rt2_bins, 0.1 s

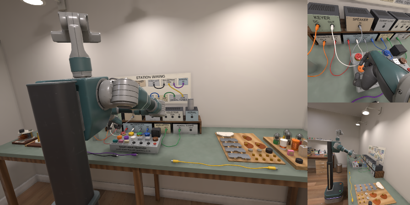R 454 119 133, 12 41 -91, 83 -55 -13, 14, tips 17 27 107, 17 68 108, 6 44 74, -10 41 66, -21 39 59. Base. Camera -463 -386 529, 96 20 -21, 19 -98 -6

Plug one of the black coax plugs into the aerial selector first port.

0 115 141 126 128 124 144 218 128 128 128 128 128 128 128 128 128 128 128 128 128 128 128 128 128 128
